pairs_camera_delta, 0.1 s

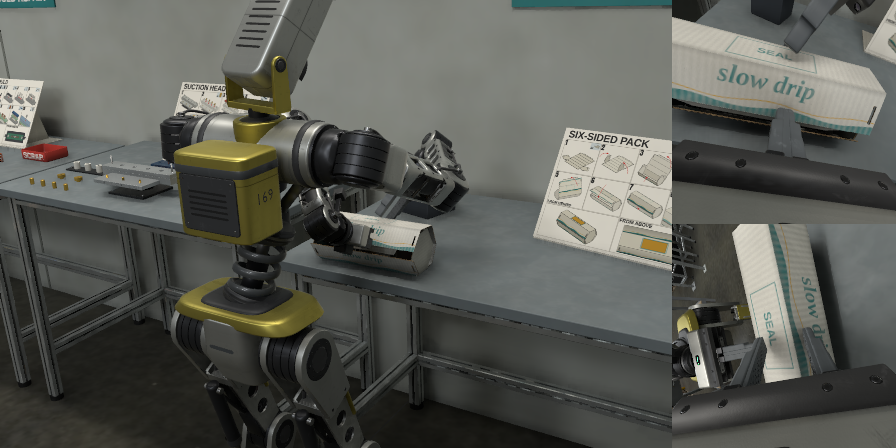R 123 -23 1925, -59 80 7, 48 28 83, 46. L 73 42 1855, 51 20 84, 83 13 -54, 0. Base. Camera 1545, -6 -94 -33

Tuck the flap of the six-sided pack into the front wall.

R: position x=-2 y=+4 z=-2 rotation rx=+1.4 ry=+0.2 rz=-0.7 grip=-1 | L: position x=+2 y=+3 z=+6 rotation rx=+1.6 ry=-0.2 rz=-0.7 | base forward=+0 left=+0 turn_left=+0.0
